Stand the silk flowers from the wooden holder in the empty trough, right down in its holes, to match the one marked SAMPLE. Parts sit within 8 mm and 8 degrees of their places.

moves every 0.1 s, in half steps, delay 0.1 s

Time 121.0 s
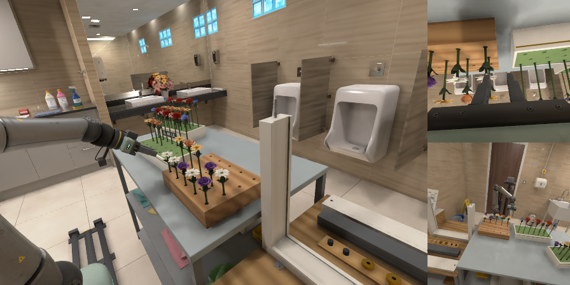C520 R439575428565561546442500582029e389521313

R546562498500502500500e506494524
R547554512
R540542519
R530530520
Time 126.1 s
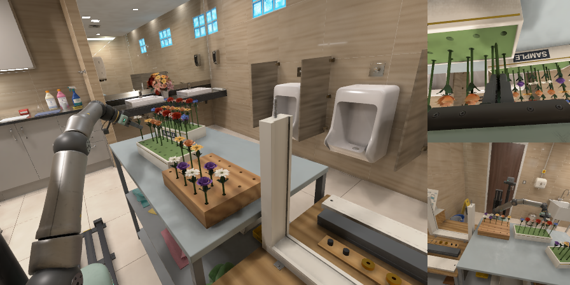C520 R396571522562561549437501578005e382552407

R495510512
R498504504
hold
hold
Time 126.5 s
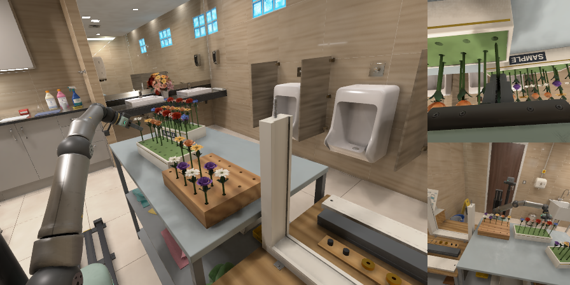C520 R395572524562561550437500578005e382554409

R500512500
R500524500
R502534500
R500542498
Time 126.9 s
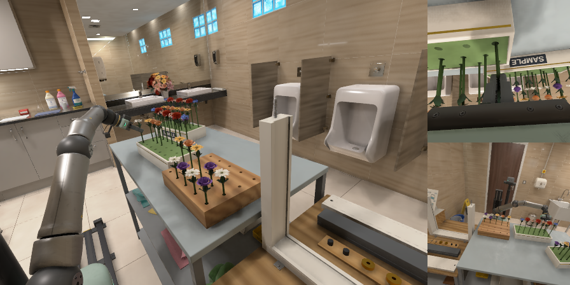C520 R396577524562561550437500578005e382553408

R500546500
R500544502
R500530500500500502500
R498522500
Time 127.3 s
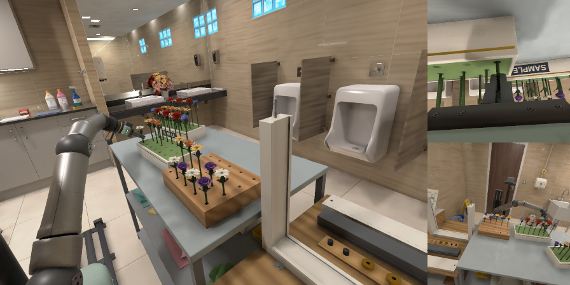C520 R396586524562561550437500578005e382552407

hold
R500504500
hold
hold
R500500500500500500523
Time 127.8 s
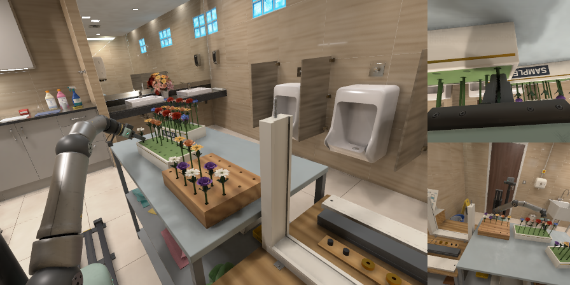C520 R396587524562561550437500578005e382552407

hold
hold
hold
hold
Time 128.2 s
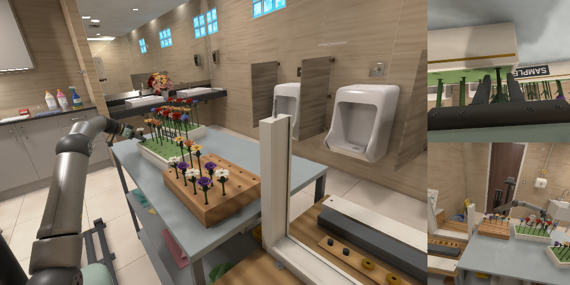C520 R396587524562561550437500578028e382552407

hold
R489490493
R481480484
R476474472
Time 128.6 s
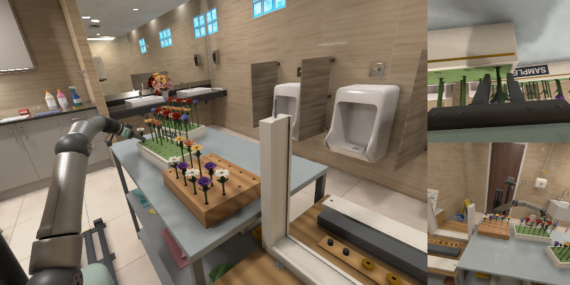C520 R393585522562561550437500578028e382550406

R481474463498502500500
R497478446498508502500
R516484432498512504500
R540488422498516504500
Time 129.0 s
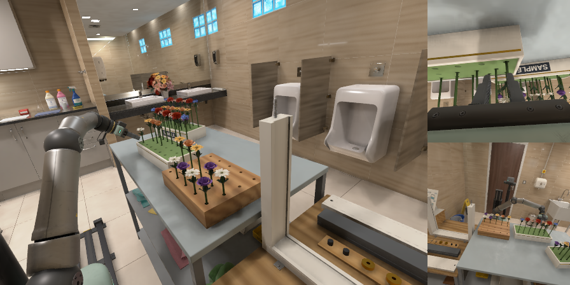C520 R393580511563562546441500581028e382542397

R559492417498522504500
R569494414498524502500
R571494416498524502500
R573496417498526502500
